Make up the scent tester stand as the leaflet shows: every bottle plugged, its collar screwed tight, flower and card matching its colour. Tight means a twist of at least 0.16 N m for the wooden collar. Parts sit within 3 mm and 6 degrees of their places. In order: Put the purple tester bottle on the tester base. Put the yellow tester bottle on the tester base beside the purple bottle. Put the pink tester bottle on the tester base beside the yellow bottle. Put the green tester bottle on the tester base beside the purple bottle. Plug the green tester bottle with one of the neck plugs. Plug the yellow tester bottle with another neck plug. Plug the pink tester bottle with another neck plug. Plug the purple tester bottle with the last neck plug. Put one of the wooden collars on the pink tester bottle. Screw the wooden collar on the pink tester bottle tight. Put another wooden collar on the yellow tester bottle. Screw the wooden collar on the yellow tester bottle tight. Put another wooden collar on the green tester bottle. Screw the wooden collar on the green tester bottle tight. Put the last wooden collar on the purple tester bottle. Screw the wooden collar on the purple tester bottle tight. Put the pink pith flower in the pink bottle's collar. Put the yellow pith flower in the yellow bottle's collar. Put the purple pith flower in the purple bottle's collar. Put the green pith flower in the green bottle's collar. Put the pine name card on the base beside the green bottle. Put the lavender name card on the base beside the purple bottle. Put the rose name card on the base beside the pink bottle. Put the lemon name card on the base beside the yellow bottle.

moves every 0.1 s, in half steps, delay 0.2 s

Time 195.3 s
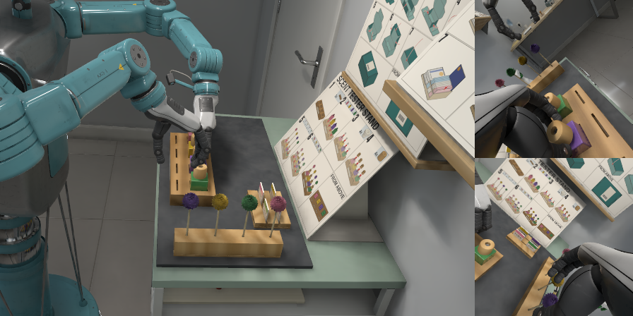C531 R490624451501600500600499509050t515514625i523579625m507579626e437580381 L499652509500600501471499596033t514478624i523430625m506430625e460596593

R500500500 L499500498498424501500t501500500i500499500e505522496
L502500499500412500500e513552484
L503500501500394500500
L502498499499386498500
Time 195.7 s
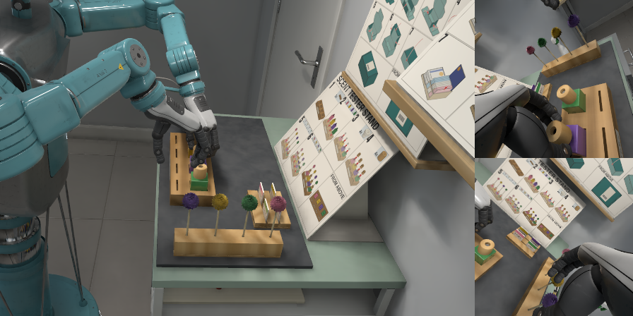C531 R490624452501600500600499509050t515514625i523579625m507579626e437580381 L498652509499600500424499565034t515478624i523429625m506429625e459591594

L501498497501384497500m501500500
L502498499502384499500e522490392
L500500500502382499500
L500500500502382499500e507508394
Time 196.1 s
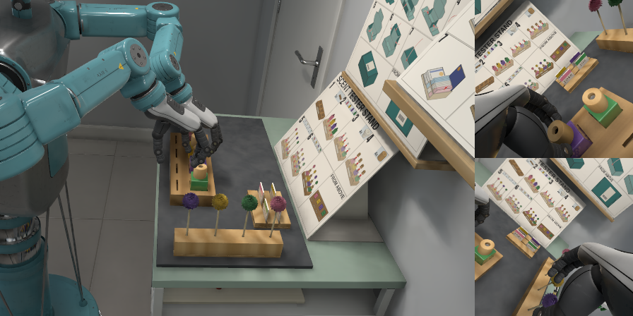C531 R490624452501600500600499509050t515514625i523579625m507579626e437580381 L499651509500600499401499488034t515478624i523429625m506429625e464596581

L497500499503384501500
L498500501503386501500e493506402
L497500499503386501500e485480403
L499498498502400499500e481472415
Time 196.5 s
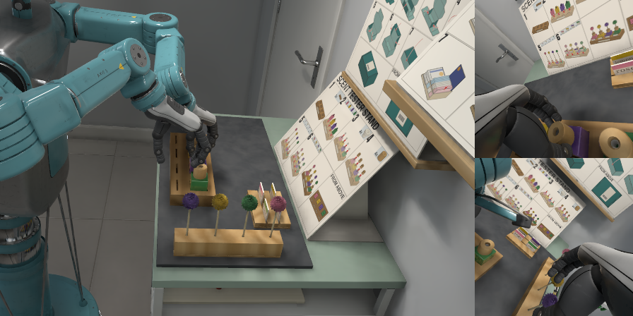C531 R490624452501600500600499509050t515514625i523579625m507579626e437580381 L499651509500600499444499417034t515478624i523429625m507429625e465597560

L499498498499420498500e483480436
L500498500499452498500
hold
L500500500500498500500
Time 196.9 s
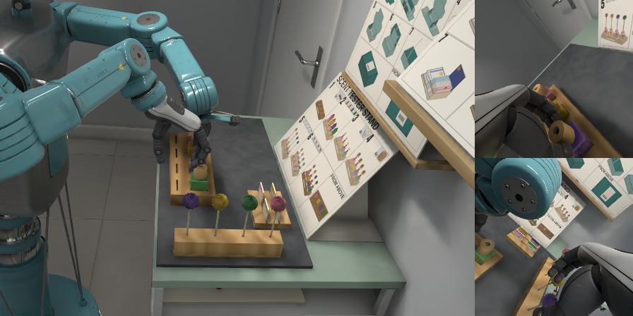C531 R490624451501600500600499509050t515514625i523579625m507579626e437580381 L499651509500600500509500400034t515478624i523429625m507429625e462593542

hold
Lt500499500i500501500m500502500
Lt500496500i500504500m500505500
L500502500500502500500m500505500
Lt500496500i500504500m500505500
L501500502500504500500t500501500i500504500m500501500
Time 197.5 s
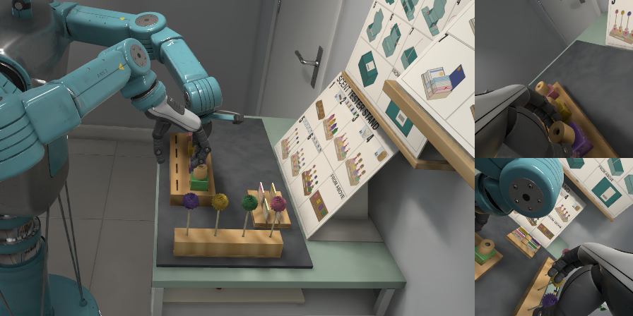C531 R490624452501600500600499509050t515514625i523579625m507579626e437580381 L499651509500600500512500401032t515477624i523430625m507431625e461593541

L500500500500510500500t500501500i500499500m500501500
L500502500500520500500t500495499i500501500m500503499
L500502500501540502500t500490498i500502499m499505498e508502527
L500500500501564502500t501487498i500505499m499506498
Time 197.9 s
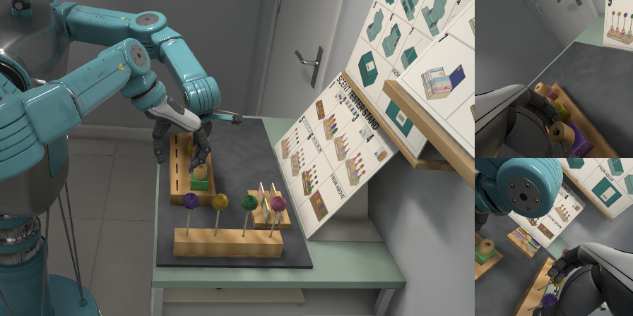C531 R490624452501600500600499509050t515514625i523579625m507579626e437580381 L499651509500600500508500400028t515477624i524433625m507434626e461593542

L500500500500586500500e514500568
L501500502500602500500t500489497i499505499m500506498
L501502502498610501500e511508593
L500502500498612501500
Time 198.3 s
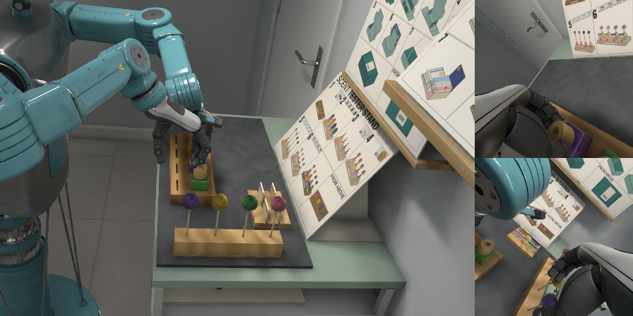C531 R490624451501600500600499509050t515514625i523579625m507579626e437580381 L499651509500600500464500407025t516474624i524433625m506434625e464593551

L500502500500612500500
L500502500500612500500
L500502500501612502500e482492600
L500502500501612502500
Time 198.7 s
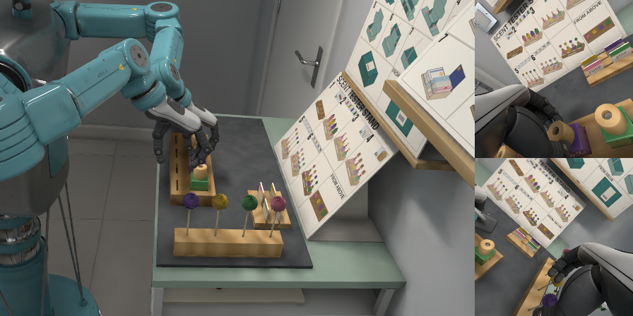C531 R490624452501600500600499509050t515514625i523579625m507579626e437580381 L499651509500600500407500463025t516474624i523434625m506434625e465592571

L498502501499608503500
L498504501499604503500e478492558
L498504501499596503500t498489498e483470533
L501502502499584503500
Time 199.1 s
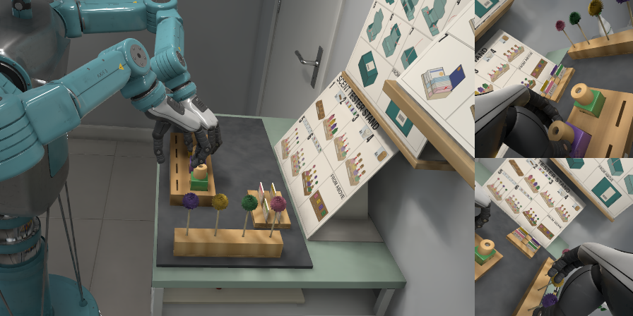C531 R490624452501600500600499509050t515514625i523579625m507579626e437580381 L499651509500600501410500543025t516474624i523434625m506434625e461592590

L503502501499576503500
L503504501499576503500
L501504502499578503500
L500502500501584502500
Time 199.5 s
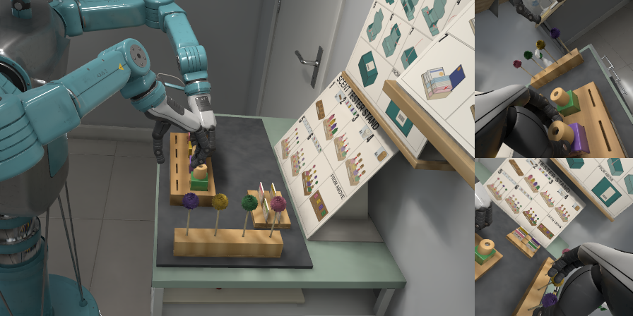C531 R490624451501600500600499509050t515514625i523579625m507579626e437580381 L499651509501600501455500589025t515474624i523434625m506434625e459591595

L500502500501596502500
L500502500501606502500e525526411
L500502500500612500500
L499502498500612500500
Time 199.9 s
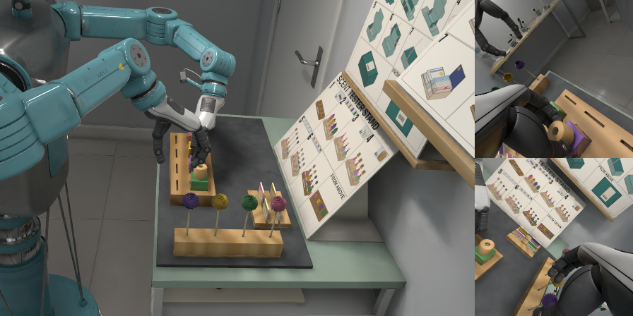C531 R490624452501600500600499509050t515514625i523579625m507579626e437580381 L499652509500600500516500599025t515473624i523434625m506434625e462602587

L497502499500596500500
L498502501502576499500
L500502500504544499500
L500502500504516499500
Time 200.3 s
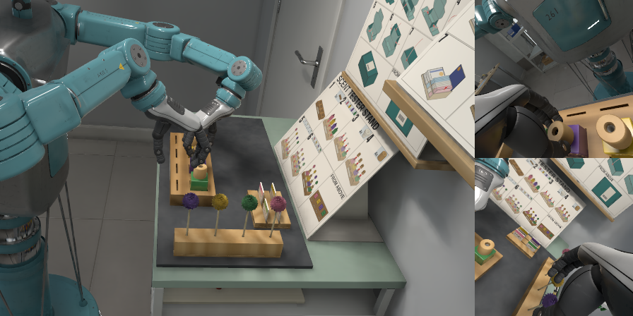C531 R490624451501600500600499509050t515514625i523579625m507579626e437580381 L499652509500600498581501559025t514474624i523434625m506434625e465604562

hold
Lt501489497
Lt501491498i500503499m500506498
L500502500502494499500t501497500i500501500m500502500
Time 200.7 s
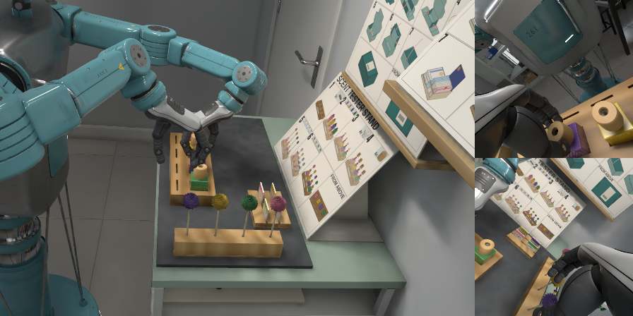C531 R490624452501600500600499509050t515514625i523579625m507579626e437580381 L499652509500600499591500542025t514474624i523434625m506434625e464603552

L500500500500484500500t500501500i500499500m500499500
L501500502500466500500t500501500e505500556
L501502502500446500500t500501500i500498500m500498500
L501502502500420500500t500502500i500497500m500498500e498504615
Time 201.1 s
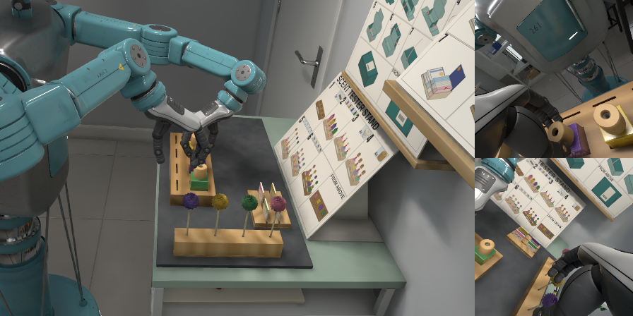C531 R490624451501600500600499509050t515514625i523579625m507579626e437580381 L499652508500600500587500549028t514475625i524433625m506433626e465603555

L501500502500396500500t500503500i500496500m500497500
L501498502498388501500
L500496500497388499500i500499500e474472603
L499498498497400499500e476446574
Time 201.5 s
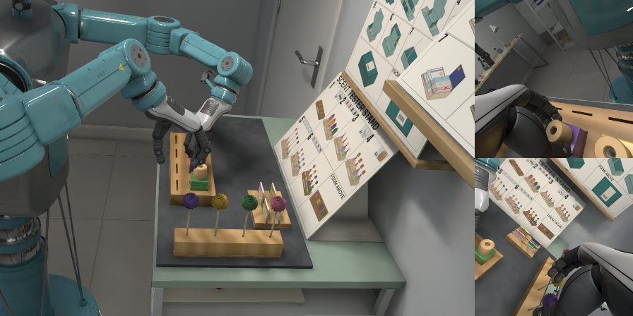C531 R490624452500600500600499509050t515514625i523579625m507579626e437580381 L499652509500600502541498591033t514477624i524430625m506430626e465604577

L499498498496414500500t501500500m500499500
L500500500497420499500
L500498500498424501500e488428503
L497498499498428501500i500499500e493450494
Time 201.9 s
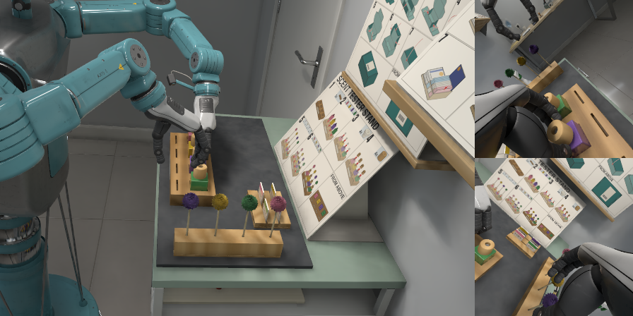C531 R490624452501600500600499509050t515514625i523579625m507579626e437580381 L499652509500600501472499596035t514478624i524429625m506429626e460595593

L497500499498430501500e500494496
L499502498500422500500e512542491
L502500499500402500500e520548468
L502498499499388498500
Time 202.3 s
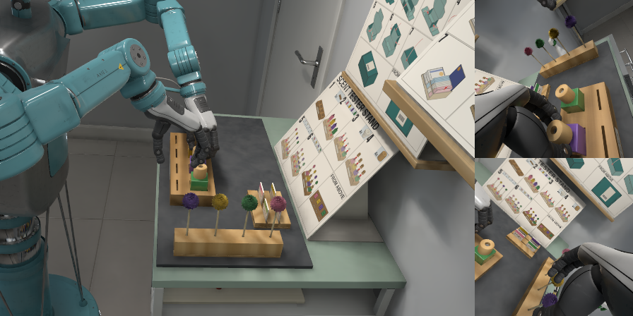C531 R490624452501600500600499509050t515514625i523579625m507579626e437580381 L499652509499600500427499568035t514478624i524428625m506428626e459586593

L502496499501384497500
L502498499502384499500
L502500499502382499500e516504395
L500500500502382499500
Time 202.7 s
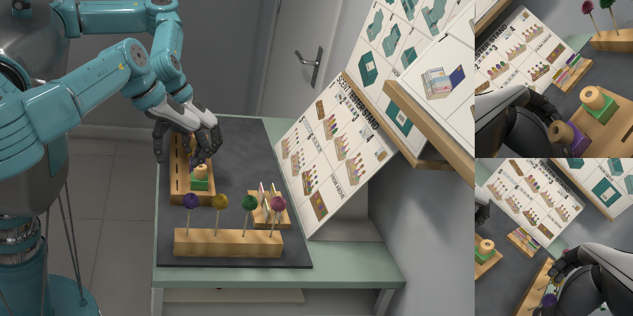C531 R490624452501600500600499509050t515514625i523579625m507579626e437580381 L499652509500600500400499495035t514478624i524428625m506428626e463592582

L497498499502384499500
L497500499501384502500e497526405
L498502501501384502500e489504407
L497502499503396501500e482482412
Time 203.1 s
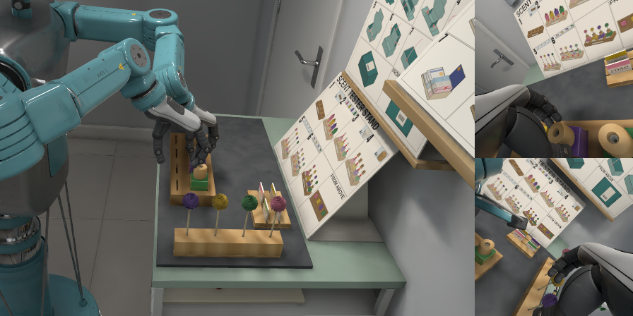C531 R490624452501600500600499509050t515514625i523579625m507579626e437580381 L499652509500600499439499421035t514478624i524428625m506428626e465595561

L497498499502414499500e482478428
L500496500501442497500
L502498499499474498500e494496479
L500500500
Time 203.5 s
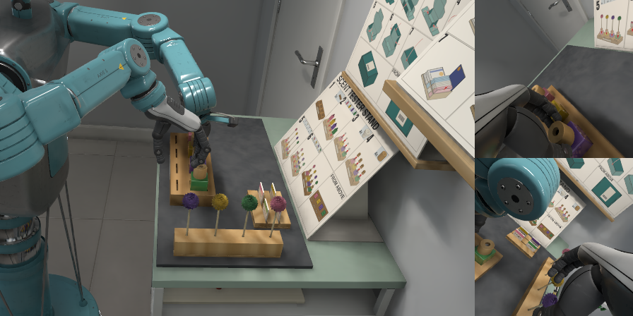C531 R490624451501600500600499509050t515514625i523579625m507579626e437580381 L499652509500600500506500400035t514478624i524428625m506428626e462594543

hold
hold
L500502500501502502500t501495500i500504500m500506499
hold
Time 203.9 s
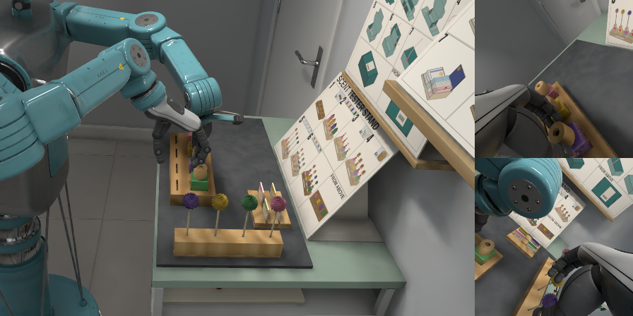C531 R490624452501600500600499509050t515514625i523579625m507579626e437580381 L499652509501600500512500401035t514478624i524428625m506428626e461593541

L500500500500502500500t500495500i500504500m500506500
L500500500500504500500t500501500i500504500m500505500
L501500502500512500500i500504500m500499500
L500500500500524500500i500504500e506502519
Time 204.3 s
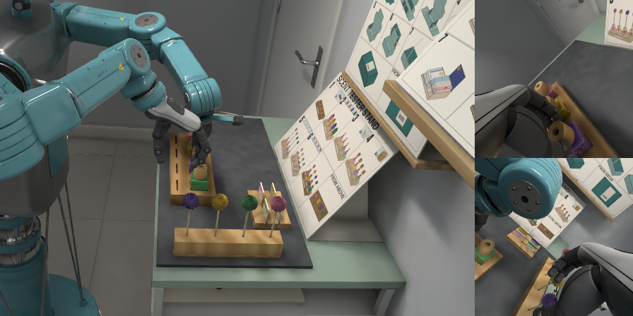C531 R490624451501600500600499509050t515514625i523579625m507579626e437580381 L499652509500600500511500401028t515475625i524432625m506433626e461593541

L500502500500546500500i500505500e511506534
L500502500500568500500t500497500i500501500m500501500
L500502500500590500500t500492499i500502499m500504499e514498568
L500500500500604500500t501489498i499504499m500506499
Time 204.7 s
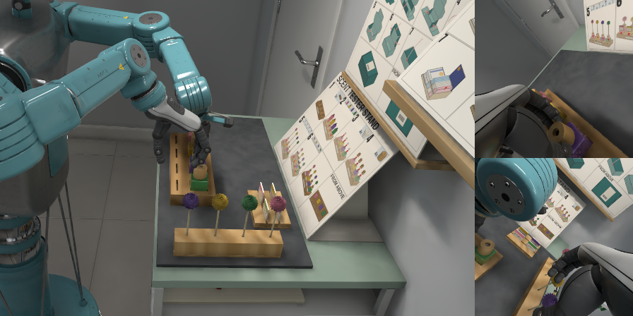C531 R490624452501600500600499509050t515514625i523579625m507579626e437580381 L499652509500600500485500401029t515478625i524435626m506432625e462594545

L498500501499610503500t501488497i499506498m500505498e509506593
L498500501501612502500m500505498
L500502500500612500500t499489497
L500500500498612501500e487488602
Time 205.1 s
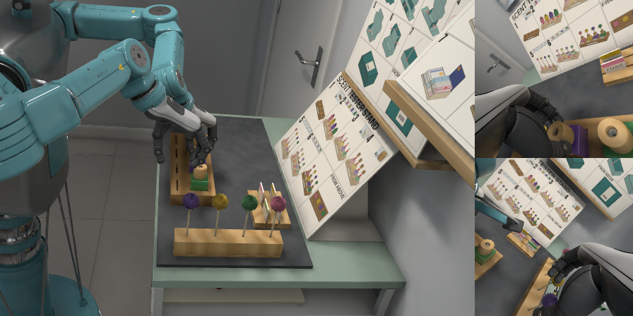C531 R490624452501600500600499509050t515514625i523579625m507579626e437580381 L499652509500600500420500440025t516474624i524435625m506435625e465593562

L498500501499612503500
L498502501499610503500
L498502501499608503500e476504576
L498502501499604503500e478484554
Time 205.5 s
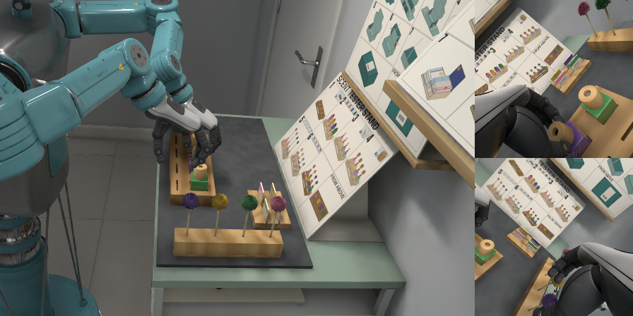C531 R490624452501600500600499509050t515514625i523579625m507579626e437580381 L499652509500600501402500518024t516474624i524435625m506435625e463592582

L501502502499594503500e485472527
L501502502499580503500
L503502503498574501500
L503502503499576503500
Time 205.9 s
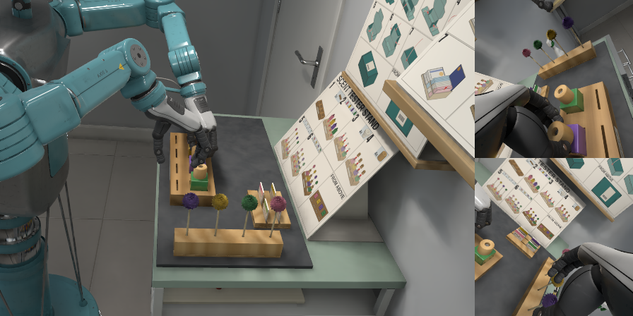C531 R490624451501600500600499509050t515514625i523579625m507579626e437580381 L499652509500600501440499580024t515474624i524435625m506435625e459590594

L503502501499580503500
L500502500501586502500
L500502500500598500500e523536433
L500502500500608500500
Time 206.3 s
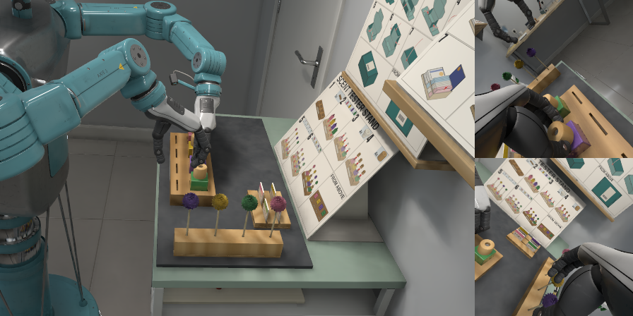C531 R490624452501600500600499509050t515514625i523579625m507579626e437580381 L499652509500600500492500600024t515474624i524435625m506435625e460598593

L500502500500612500500
L500502500500610500500
L500500500502594499500
L500500500503570497500
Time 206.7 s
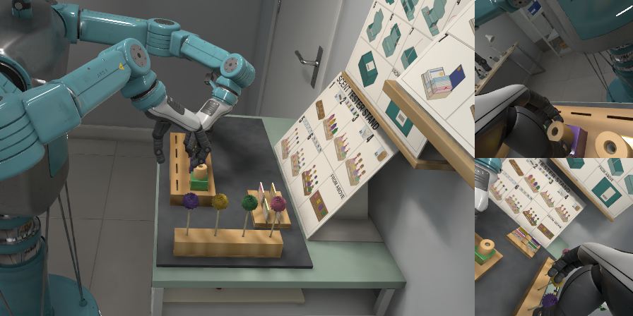C531 R490624452501600500600499509050t515514625i523579625m507579626e437580381 L499652509499600499565501576024t515474624i524435625m506435625e465604574

L500500500503538497500
hold
L501500502502502499500t500492498m500504499
Lt500494499i499505499m500503500
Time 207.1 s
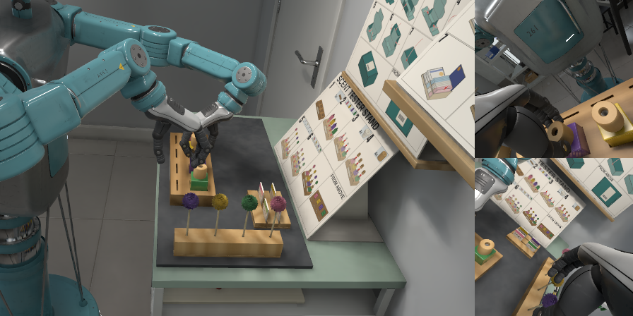C531 R490624451501600500600499509050t515514625i523579625m507579626e437580381 L499653509499600499591501542024t515474624i524435625m506435625e464603553

Lm500503499
hold
hold
L503500501
hold
